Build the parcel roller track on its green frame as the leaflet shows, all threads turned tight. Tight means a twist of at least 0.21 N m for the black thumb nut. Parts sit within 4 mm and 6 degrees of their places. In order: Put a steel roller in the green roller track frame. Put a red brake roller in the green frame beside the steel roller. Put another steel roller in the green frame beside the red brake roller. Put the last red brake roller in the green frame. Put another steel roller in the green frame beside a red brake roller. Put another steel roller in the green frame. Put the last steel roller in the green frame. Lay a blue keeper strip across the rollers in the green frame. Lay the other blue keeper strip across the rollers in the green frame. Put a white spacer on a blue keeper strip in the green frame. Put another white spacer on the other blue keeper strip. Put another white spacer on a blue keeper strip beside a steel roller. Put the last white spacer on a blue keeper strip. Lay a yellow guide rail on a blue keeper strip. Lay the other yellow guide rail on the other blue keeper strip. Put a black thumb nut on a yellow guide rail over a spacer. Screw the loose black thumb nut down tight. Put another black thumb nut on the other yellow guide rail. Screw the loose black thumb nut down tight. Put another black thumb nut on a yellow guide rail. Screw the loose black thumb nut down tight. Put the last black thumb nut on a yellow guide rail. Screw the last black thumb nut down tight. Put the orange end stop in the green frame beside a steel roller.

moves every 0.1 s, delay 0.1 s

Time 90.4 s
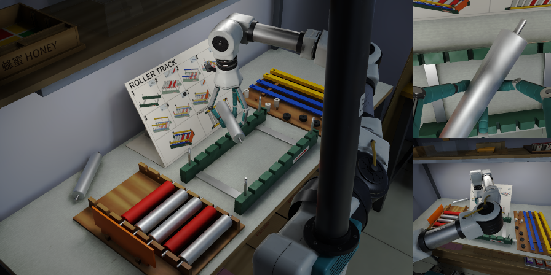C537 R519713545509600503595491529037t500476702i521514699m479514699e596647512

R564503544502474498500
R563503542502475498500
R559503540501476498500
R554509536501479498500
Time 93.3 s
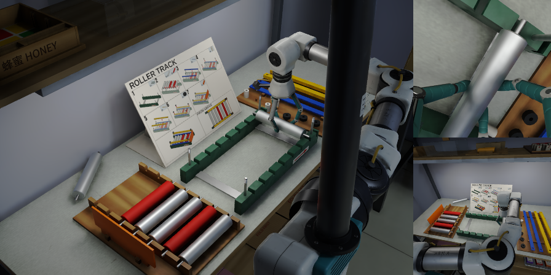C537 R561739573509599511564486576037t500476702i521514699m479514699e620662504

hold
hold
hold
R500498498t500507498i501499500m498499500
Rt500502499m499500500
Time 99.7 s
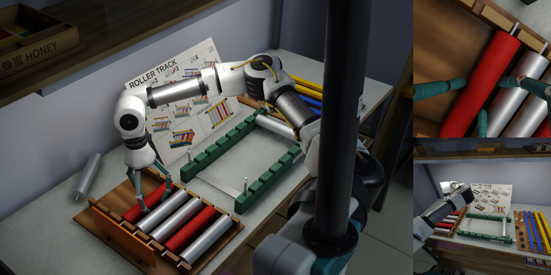C537 R456743485511599491576485436056t500466700i530517700m471517699e534653509

hold
hold
hold
Rt500516500i493496500m506496500
hold
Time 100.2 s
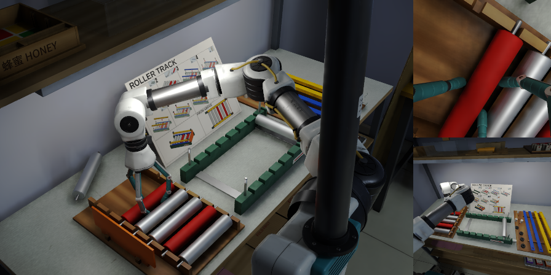C537 R456744485511599491576486436055t500466700i529517700m471517699e534654509

Rt500517500i495497500m505497500
Rt500520497i494495499m507495499
Rt500523495i493492498m508492499
Rt500528492i492489497m509489498
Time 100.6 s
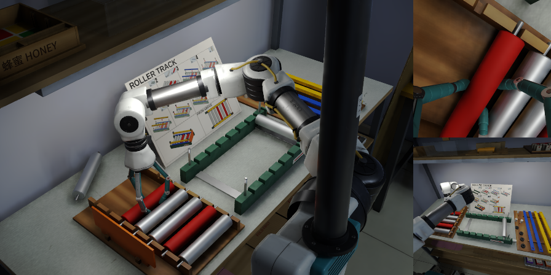C537 R456744485511599491576486436044t500474702i524517700m476517700e534654509

Ri492486497m510486497
Ri491484496m510483496
Ri491482496m509481495
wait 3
R501487498
R501475498
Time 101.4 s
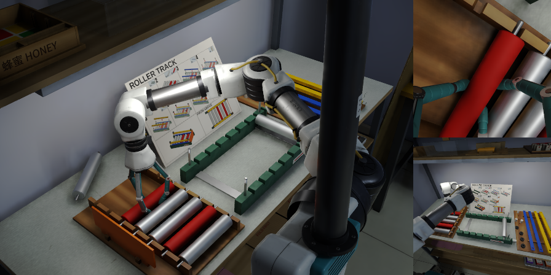C537 R456744485511599491576486436041t500474702i523515700m477515700e534654509

R501455498
R501442498t500520494i499498499m500498499e507473498
R502433500500499500500t500526492i499496499m500496499
R506434504500497500500t500527492i499493499m500494498
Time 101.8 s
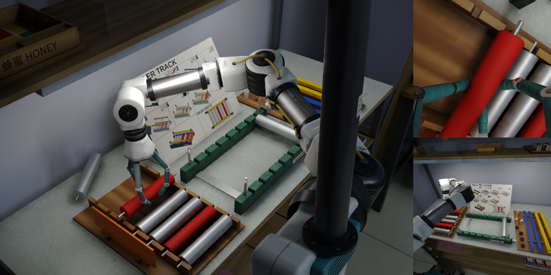C537 R456733485511599491576486436042t500474702i523516700m476516700e535649509

R516441512500492501500t500527491i498485498m502486497
R528452521500487501500t500527491i498478497m503479497
R539469530500482501500i495475496m505475496
R546484536501479502500
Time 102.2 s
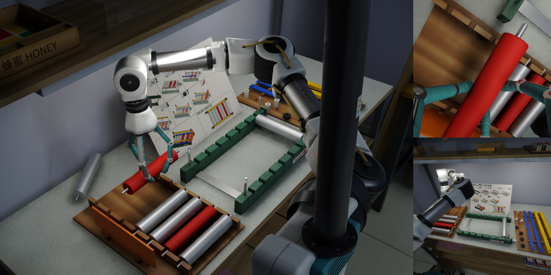C537 R460713489511599492580486442043t500479701i524520700m476520699e541640509

R552497542501476502500e554506514
R557504545501473501500e559510513
R559506547501472501500e561511510
R560507547501472501500e561514507
